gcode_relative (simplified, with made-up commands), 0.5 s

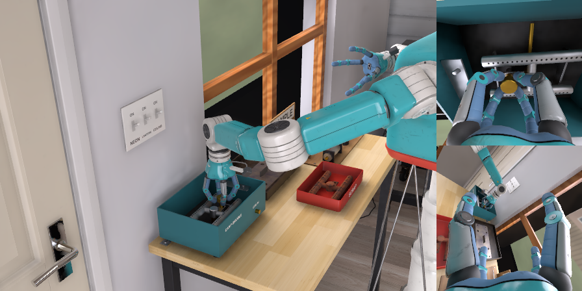R 341 -11 349, 34 94 -7, 94 -33 9, 126, tips 0 -73 123, 72 0 123, 0 72 123, -72 0 123. L 466 452 71, 0 0 -100, -81 59 0, 26, tips 0 19 124, 20 0 123, 0 -20 123, -20 0 123. Base. Camera -396 1367 824, 62 -66 -42, -74 -67 -4

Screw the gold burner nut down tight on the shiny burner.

T2 G91 G1 X0.2 Y0.3 Z0.1 A0.0 B0.1 C-25.0 S5.9
T2 M100 (thumb) 0.0 -35.4 -30.5
T2 M100 (index) -42.9 0.0 -45.4
T2 M100 (middle) 0.0 43.3 -46.1
T2 M100 (ring) 42.1 0.0 -46.6
